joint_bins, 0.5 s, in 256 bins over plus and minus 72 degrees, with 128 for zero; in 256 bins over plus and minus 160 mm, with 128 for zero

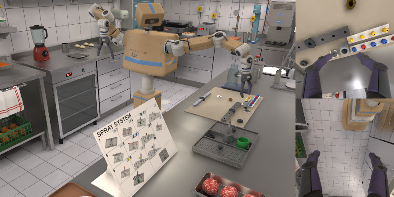R joints 149 27 -110 119 -71 49 92, 287 -192 289, 0 0 -100, 0 100 0, 126, tips 0 -74 146, 0 74 147. L joints 57 122 -87 63 -65 24 23, -29 792 107, 4 15 -99, -96 27 1, 65, tips 0 41 146, 0 -41 147. Torso joints 551. Base. Camera 1692 1141 774, -76 -51 -40, -56 83 1

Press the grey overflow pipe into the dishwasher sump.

128 128 128 128 128 128 128 255 128 128 128 128 128 128 129 121 122 119 132 131 127 63 128 121 126 128 138 125 128 128 128 128
